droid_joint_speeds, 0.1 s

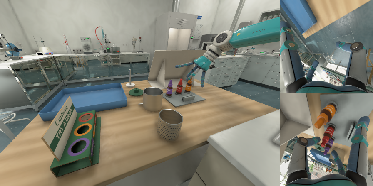R joints 44 80 -53 73 -65 55 41, 528 -513 127, 40 35 -85, -65 76 0, 46, tips 0 -30 123, 92 0 112, 0 29 123, -92 0 112. L joints 59 95 -70 135 -127 48 -98, 438 345 195, 61 -12 -78, -78 -21 -58, 66, tips 0 40 120, 96 0 109, 0 -40 120, -95 0 110. Torso joints 519. Base. Head -24 27. Camera 160 -37 292, 81 -36 -45, -41 -91 0

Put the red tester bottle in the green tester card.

[0.02, -0.17, -0.05, -0.10, -0.08, -0.07, 0.01, 0.64, 0.000, 0.000, 0.000, 0.000, 0.000, 0.000, 0.000, 0.000, 0.000, 0.000, 0.000, 0.000, 0.00, 0.01, 0.00, 0.02, -0.01, 0.00, 0.01, 0.47, 0.000, 0.000, 0.000, 0.000, 0.000, 0.000, 0.000, 0.000, 0.000, 0.000, 0.000, 0.000, 0.000, 0.000, 0.000, 0.00, 0.00, 0.00]
